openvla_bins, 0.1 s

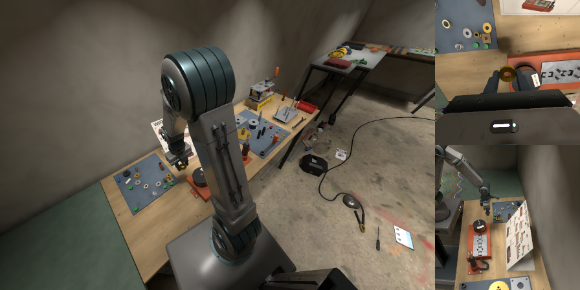R -173 103 719, 0 68 74, 73 -50 47, 37. Base. Camera 765, 0 -68 -73

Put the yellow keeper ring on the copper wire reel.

145 127 123 128 128 128 53 128 128 128
